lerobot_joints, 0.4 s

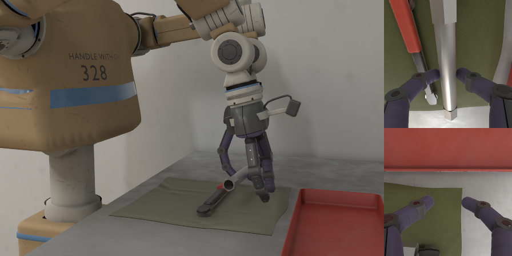R joints 119 3 -130 97 -50 9 -85, 455 -120 72, 26 -1 -97, -4 -100 0, 36, tips 0 -27 146, 0 26 147. L joints 101 0 -102 83 -70 13 -12, 386 16 62, -2 -17 -99, 99 -10 -1, 19, tips 0 19 146, 0 -18 146. Torso joints 516. Base. Camera 559 -875 286, -30 94 -15, 95 30 0
{"right_j1.pos": 119.3, "right_j2.pos": 2.6, "right_j3.pos": -129.7, "right_j4.pos": 96.6, "right_j5.pos": -50.3, "right_j6.pos": 9.0, "right_j7.pos": -85.4, "right_grip.pos": 28, "right_thumb_x.pos": 0.0, "right_thumb_y.pos": -26.7, "right_thumb_z.pos": 146.0, "right_index_x.pos": 0.0, "right_index_y.pos": 25.8, "right_index_z.pos": 146.8, "left_j1.pos": 100.8, "left_j2.pos": 0.3, "left_j3.pos": -101.6, "left_j4.pos": 82.6, "left_j5.pos": -70.1, "left_j6.pos": 13.5, "left_j7.pos": -11.5, "left_grip.pos": 15, "left_thumb_x.pos": 0.0, "left_thumb_y.pos": 18.5, "left_thumb_z.pos": 145.7, "left_index_x.pos": 0.0, "left_index_y.pos": -17.5, "left_index_z.pos": 146.4, "t1.pos": 516.3, "forward.pos": 0.0, "left.pos": 0.0, "turn_left.pos": 0.0}

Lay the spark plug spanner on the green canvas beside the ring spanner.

{"right_j1.pos": 119.3, "right_j2.pos": 2.6, "right_j3.pos": -129.7, "right_j4.pos": 96.7, "right_j5.pos": -50.3, "right_j6.pos": 8.9, "right_j7.pos": -85.4, "right_grip.pos": 29, "right_thumb_x.pos": 0.0, "right_thumb_y.pos": -27.0, "right_thumb_z.pos": 146.1, "right_index_x.pos": 0.0, "right_index_y.pos": 26.1, "right_index_z.pos": 146.9, "left_j1.pos": 95.3, "left_j2.pos": -2.1, "left_j3.pos": -103.9, "left_j4.pos": 79.7, "left_j5.pos": -67.0, "left_j6.pos": 7.9, "left_j7.pos": -8.6, "left_grip.pos": 4, "left_thumb_x.pos": 0.0, "left_thumb_y.pos": 7.5, "left_thumb_z.pos": 141.5, "left_index_x.pos": 0.0, "left_index_y.pos": 0.3, "left_index_z.pos": 139.5, "t1.pos": 516.3, "forward.pos": 0.1, "left.pos": 0.0, "turn_left.pos": 0.0}
